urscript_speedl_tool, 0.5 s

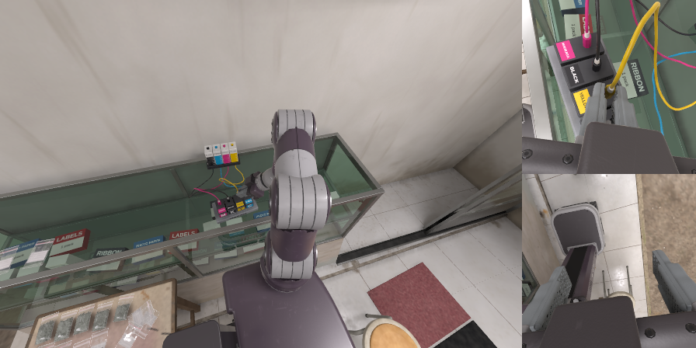R 407 507 -279, 0 100 0, 28 0 -96, 94. L -85 685 453, -70 71 11, 14 -3 99, 11. Base. Head 74 51. Camera 788, 0 78 63, 100 0 0

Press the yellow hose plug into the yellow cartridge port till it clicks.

speedl(in_tool([0.000, 0.000, 0.000, 0.00, 0.00, 0.00]), a=5) # right
rq_move(0) # right
speedl(in_tool([-0.017, -0.001, 0.033, -0.01, 0.00, -0.01]), a=5) # left
rq_move(255) # left
set_base([0.000, 0.000, 0.000])
set_head([0.00, 0.00])
